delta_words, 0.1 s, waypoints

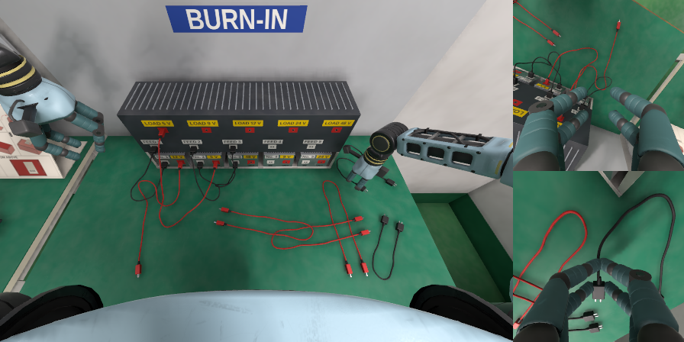R 349 595 345, 2 100 -1, 71 -1 71, 0, tips 18 -2 129, 19 6 131, -19 14 130, -19 -13 130. L -350 304 265, 0 100 0, -91 0 -42, 29, tips 19 23 131, 19 -23 131, -19 -22 131, -19 23 131. Base. Head 0 57. Camera 652, 0 84 55, 100 0 0

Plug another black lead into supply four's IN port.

R left 45 up 1 near 22 tipnear 1 ccw 24 tipright 1t500537465i500451436m500449443r500550443 L right 0 tipaway 0 open 1i500500500m500500500r500500500 B500500500 E499499
